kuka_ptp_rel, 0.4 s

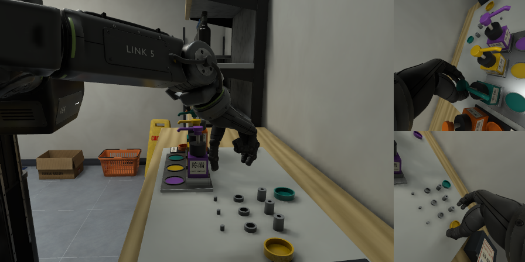R joints 119 74 -122 116 81 -48 24, 501 -290 1034, 0 0 -100, 93 38 0, 59, tips 13 3 104, 20 75 105, 5 75 105, -8 33 55, -18 32 50. L joints 119 58 -119 127 70 -51 35, 478 164 1057, 12 15 -98, -77 63 0, 23, tips 12 -20 104, 20 -55 106, 5 -56 105, -8 -35 47, -18 -35 42. Torso joints 749. Base. Camera 379 -780 1217, 11 96 -24, 99 -11 0

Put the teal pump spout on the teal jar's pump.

R: PTP_REL {A1 -0.01, A2 0.03, A3 0.00, A4 -0.02, A5 0.03, A6 0.02, A7 -0.06}
R: GRIP(59.6)
L: PTP_REL {A1 -0.87, A2 0.53, A3 0.01, A4 -1.20, A5 1.99, A6 1.46, A7 -1.52}
L: GRIP(8.3)
